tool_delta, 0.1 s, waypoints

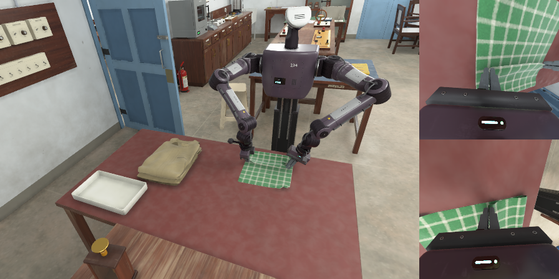R 156 902 1137, 12 95 28, 33 -31 89, 2. L 372 903 1059, -39 91 16, -86 -42 31, 2. Base. Camera 932, -4 55 83, 100 7 0

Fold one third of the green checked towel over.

R500494502500500500514 L506497503500500500514 B500500500
